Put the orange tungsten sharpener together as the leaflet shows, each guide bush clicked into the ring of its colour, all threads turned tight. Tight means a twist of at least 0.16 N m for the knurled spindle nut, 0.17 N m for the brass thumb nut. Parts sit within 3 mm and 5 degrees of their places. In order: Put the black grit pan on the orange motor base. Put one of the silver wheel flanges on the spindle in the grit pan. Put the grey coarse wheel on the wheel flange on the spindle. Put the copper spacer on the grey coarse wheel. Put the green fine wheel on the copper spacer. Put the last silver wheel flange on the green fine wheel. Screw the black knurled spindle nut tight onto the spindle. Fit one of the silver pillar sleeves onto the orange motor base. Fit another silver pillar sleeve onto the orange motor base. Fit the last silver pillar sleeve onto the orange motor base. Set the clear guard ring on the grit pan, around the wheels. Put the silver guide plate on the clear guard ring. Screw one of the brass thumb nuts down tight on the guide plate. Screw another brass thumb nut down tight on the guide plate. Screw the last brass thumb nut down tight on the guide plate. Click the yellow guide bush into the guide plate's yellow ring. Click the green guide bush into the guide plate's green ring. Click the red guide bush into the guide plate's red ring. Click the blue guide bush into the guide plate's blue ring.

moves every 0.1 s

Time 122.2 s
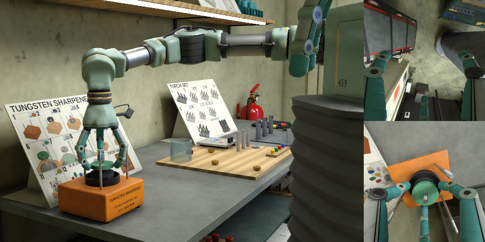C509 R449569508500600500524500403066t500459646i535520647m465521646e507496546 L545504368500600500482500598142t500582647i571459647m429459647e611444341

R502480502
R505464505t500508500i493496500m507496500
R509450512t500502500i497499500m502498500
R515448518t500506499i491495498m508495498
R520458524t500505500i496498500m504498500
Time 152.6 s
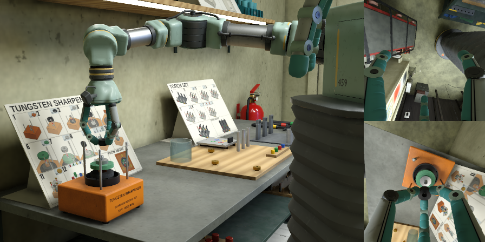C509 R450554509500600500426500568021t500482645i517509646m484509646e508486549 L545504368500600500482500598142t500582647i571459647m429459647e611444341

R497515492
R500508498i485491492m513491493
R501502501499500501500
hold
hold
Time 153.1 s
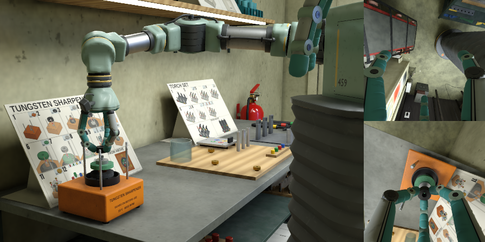C509 R449559507500600500425500566021t500481645i517509646m484508646e507488547 L545504369500600500482500598142t500582647i571459647m429459647e611444341

hold
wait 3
R502499503
R502499504
hold
hold
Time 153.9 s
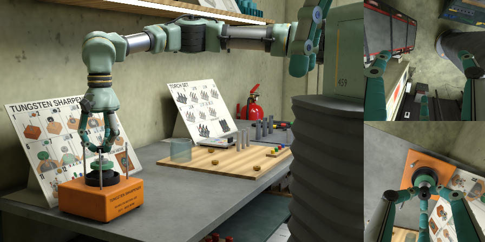C509 R449559508500600500425500566021t500481645i517509646m484508646e507488548 L545504368500600500482500598142t500582647i571459647m429459647e611444341

hold
hold
hold
R501500501
R501501501
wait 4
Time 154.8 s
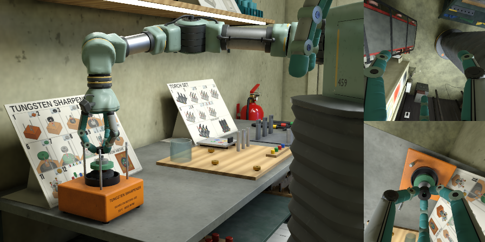C509 R449559508500600500425500566021t500481645i517509646m484508646e507489547 L545504368500600500482500598142t500582647i571459647m429459647e611444341

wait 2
R501500500
R501501500
R501503499
R502503500
R502504500
R502503501
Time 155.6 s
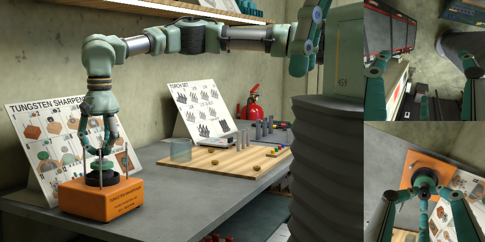C509 R449561507500600500425500566021t500481645i517509646m484508646e507490547 L545504368500600500482500598142t500582647i571459647m429459647e611444341

R501502501
R501501501
hold
hold
hold
R502499501
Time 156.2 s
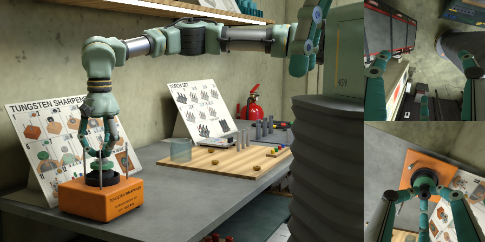C509 R449562507500600500425500566021t500481645i517509646m484508646e507490547 L545504368500600500482500598142t500582647i571459647m429459647e611444341

R502500501500504500500
R502500501500522500500
R502500501500543500500i486490492m513493493
R502499500500560500500
R502499500500567500500
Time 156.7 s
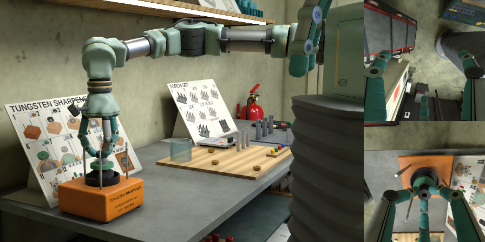C509 R449562507500600500461500592021t500482645i517508646m484509646e507491547 L545504368500600500482500598142t500582647i571459647m429459647e611444341

R502499500500569500500
R502499500500570500500
R502499500500570500500
R502499500500570500500
R501499501500570500500i485492492m511491494
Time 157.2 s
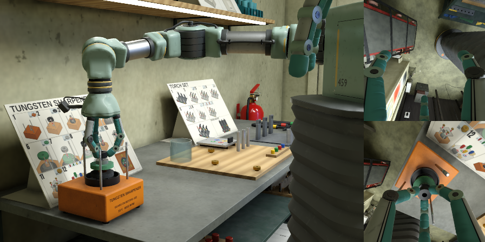C509 R449562507500600500555500584021t500481645i518508646m485509646e507493548 L545504368500600500482500598142t500582647i571459647m429459647e611444341

R501499501500570500500
R501499501500570500500
R502499501500570500500
R501499500500570500500
R501499500500570500500
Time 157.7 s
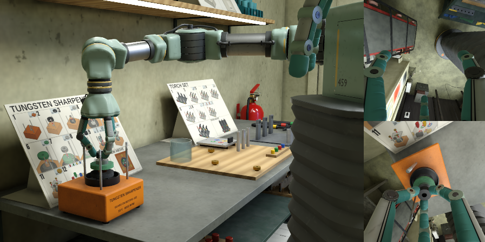C509 R449562507500600500600500501021t500481645i517509646m484508646e507495548 L545504368500600500482500598142t500582647i571459647m429459647e611444341

R501499500500570500500
R501499501500570500500
R501499501500570500500
R501499501500570500500
R502499501500570500500
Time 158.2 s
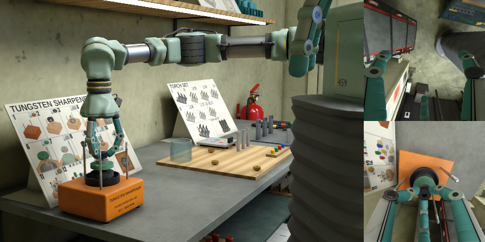C509 R449562507500600500557500418021t500481645i517509646m484508646e507498548 L545504368500600500482500598142t500582647i571459647m429459647e611444341

R502499501500570500500
R502499501500570500500
R502499501500570500500
R502499501500570500500
R502499501500570500500
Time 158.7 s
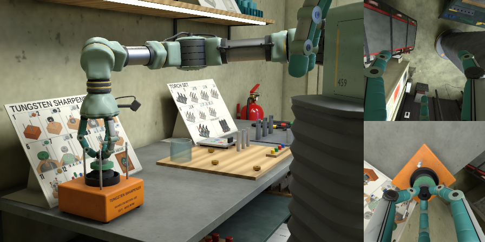C509 R449562507500600500463500407021t500481645i517509646m484508646e507501548 L545504368500600500482500598142t500582647i571459647m429459647e611444341

R502499501500570500500e500513495
R502499501500566500500
R502499501500548500500
R502499501500527500500
hold
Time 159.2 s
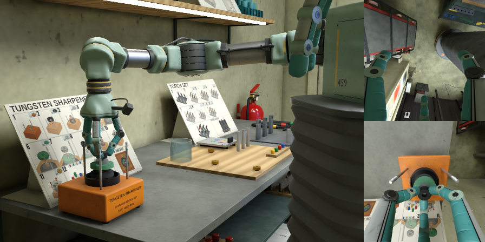C509 R449562507500600500411500454021t500481645i517509646m484508646e507505547 L545504368500600500482500598142t500582647i571459647m429459647e611444341

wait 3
Rt500506498i493496497m507496497
Rt500499500i499500500m501500500
Rt500498500i501501500m499501500
Rt500497500i502501500m498501500
Ri502501500m498501500
hold
hold
Ri501500500m498501500
R501498501500488500500t500498500i502501500
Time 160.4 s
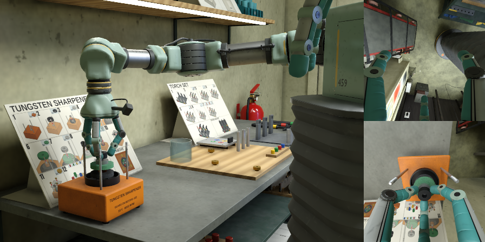C509 R449563507500600500411500454029t500478646i520511646m480511646e508505547 L545504368500600500482500598142t500582647i571459647m429459647e611444341

R501498501500467500500t500498501m498501500
R501498500499446500500t500498501m499501500
R501498500499434500500i501501500
R501498501499430500500t500499500
R501498501500429501500
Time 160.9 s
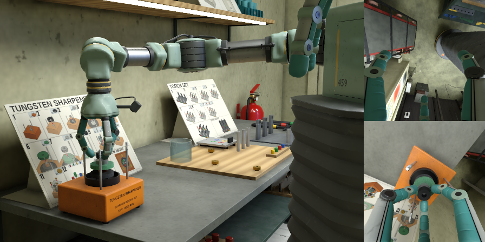C509 R449562507500600500458500409033t500476647i522512646m479512647e507502547 L545504368500600500482500598142t500582647i571459647m429459647e611444341

R502499501500429500500
R502498501500428501500
R502499501500428500500
R501498501500428500500
R501498501500429500500
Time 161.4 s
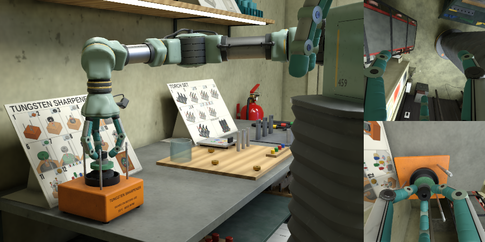C509 R449562507500600500554500416034t500475646i522512646m479512647e507498548 L545504368500600500482500598142t500582647i571459647m429459647e611444341

R502498501500429500500
R502499501500429500500
R502498501500428500500
R501499501500428500500
R501498501500428500500
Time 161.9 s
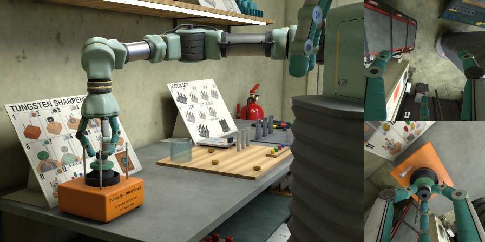C509 R449562507500600500600500500034t500475646i522512646m479512647e507495547 L545504368500600500482500598142t500582647i571459647m429459647e611444341

R501498501500429500500
R502499500500429500500
R502499501500429500500
R501498501499428500500
R501498501500428500500
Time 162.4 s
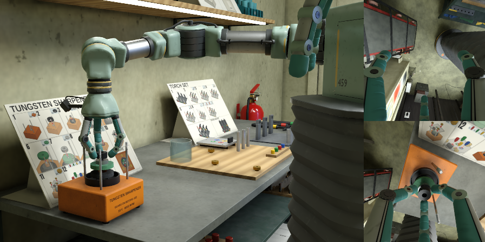C509 R449562507500600500554500584034t500475646i522512646m479512647e507492547 L545504368500600500482500598142t500582647i571459647m429459647e611444341

R501498501500429500500
R502499501500429500500
R502498501500429500500
R502498501500428500500
R501498501500428500500
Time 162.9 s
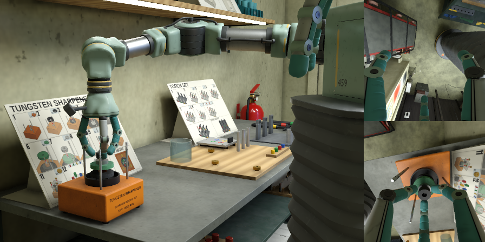C509 R449562507500600500458500591034t500475646i522512646m479512647e507490547 L545504368500600500482500598142t500582647i571459647m429459647e611444341

R502499501500428500500
R502499501500429500500
R502499501500441500500
R501498501500462500500
hold
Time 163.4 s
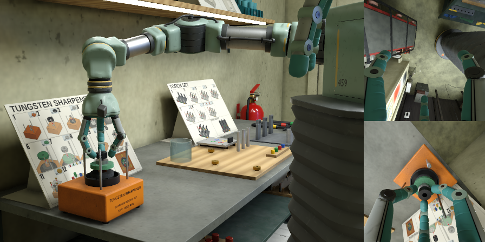C509 R449562507500600500403500524034t500475646i522512646m479512647e507488546 L545504368500600500482500598142t500582647i571459647m429459647e611444341

hold
Rt500505500i496498500m504498500
hold
Rt500505500m504498500
Rt500505500i496498500m504498500
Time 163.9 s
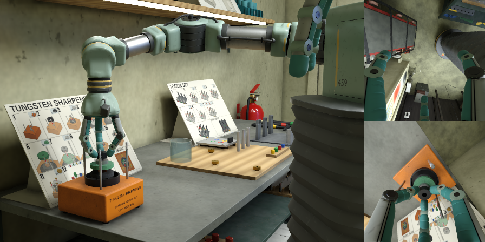C509 R449562507500600500402500520027t500479647i519511646m481511647e507488546 L545504368500600500482500598142t500582647i571459647m429459647e611444341

Ri496498500m501500500
Rt500501500i499500500m501499500
Rt500505497i494496497m507496496
Rt500510495i489493494m514492493
Rm513492493
Rt500509496m511493494
R502499501500512500500m511493495
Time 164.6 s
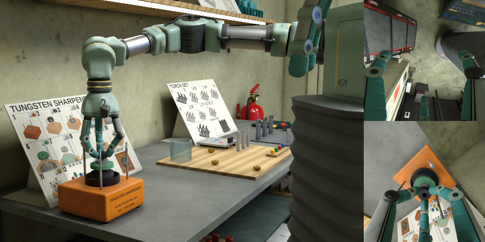C509 R449562507500600500402500520022t500482646i517510646m484510646e507488546 L545504368500600500482500598142t500582647i571459647m429459647e611444341

R502499501500534500500
R502499500500555500500
R501499500500568500500e500509498
R501499500500572500500
R501499501499573500500t500510496i488493494m512491494
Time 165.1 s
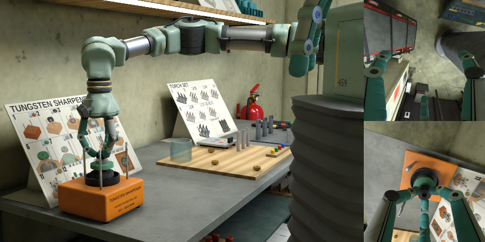C509 R449562507500600500436500577022t500482646i517510646m484510646e507490546 L545504368500600500482500598142t500582647i571459647m429459647e611444341

R502499501500574500500t500511495i486492493m513490492
R502499501500574501500t500512494i485492491m515489491
R502499501500574500500
R501499501500573500500i485492492m514489492
R501499501500573500500
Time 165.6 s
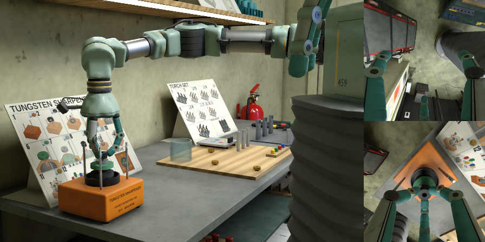C509 R449562507500600500533500594021t500482646i516509646m484510646e507492547 L545504368500600500482500598142t500582647i571459647m429459647e611444341

R502499501500573500500
R502499501500574501500
R502499501500574500500
R501499501500574500500
R501499501500574500500
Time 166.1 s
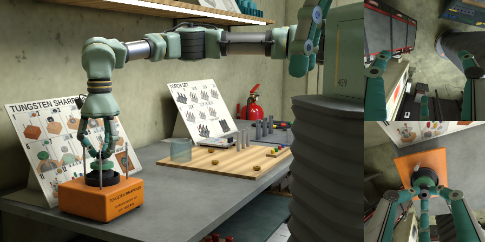C509 R449562507500600500598500520021t500482646i516509646m484510646e507494548 L545504368500600500482500598142t500582647i571459647m429459647e611444341

R501499501500574500500
R502499501500573500500
R502499501500573500500
R502499501500573500500e499511497
R502499501500574500500
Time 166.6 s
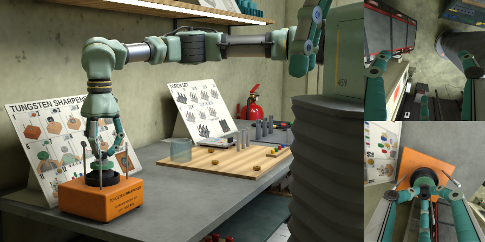C509 R449562507500600500568500427021t500482646i516509646m484510646e507497548 L545504368500600500482500598142t500582647i571459647m429459647e611444341

R502499501500574500500
R502498501500574500500
R502499501500574500500
R502499501500573500500
R502499501500573500500m514488492
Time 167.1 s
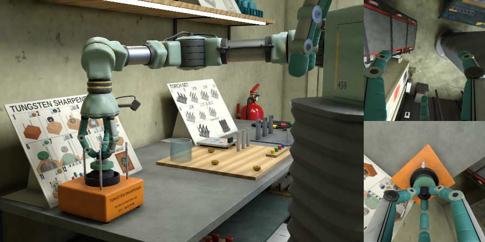C509 R449562507500600500472500404021t500482646i516510646m484509646e507501548 L545504368500600500482500598142t500582647i571459647m429459647e611445341

R502499501500573500500
R502499501499574500500
R502499501499562500500
R502499501499540500500i487490492
hold
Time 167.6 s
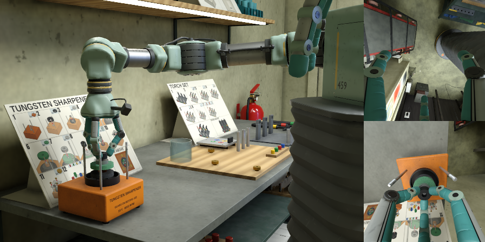C509 R449562507500600500408500460021t500482646i516510646m483509646e508504548 L545504368500600500482500598142t500582647i571459647m429459647e611445341

R502498501500505500500
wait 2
Rt500509496i490493495m511491494
Rt500503499i496498499m504497499
Rt500499500i501500500m499500500
Rt500498500i502501500m498501500
Rt500497499i503501499m497501499
Rt500497500
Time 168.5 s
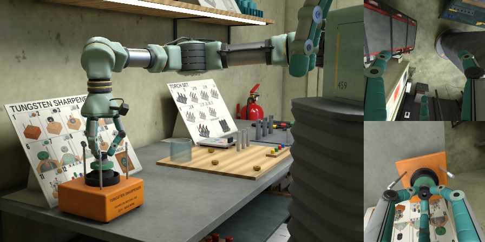C509 R449562507500600500405500468027t500479646i518511646m481511647e508505548 L545504368500600500482500598142t500582647i571459647m429459647e611445341

R501499501i502501500m498501500
Ri501500500
R501499501500496500500t500498500i501501500m499501500
R501499500500477500500i501501501m499501500
R501499500500455500500t500498500
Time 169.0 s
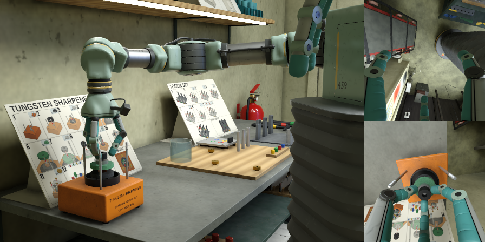C509 R449562507500600500407500463032t500476646i520512646m479512646e507504548 L545504368500600500482500598142t500582647i571459647m429459647e611445341

R501498500500437500500i501500501
R502499501500429500500i501500500
R502498501500427500500
R502499501500426500500
R501499501500426500500
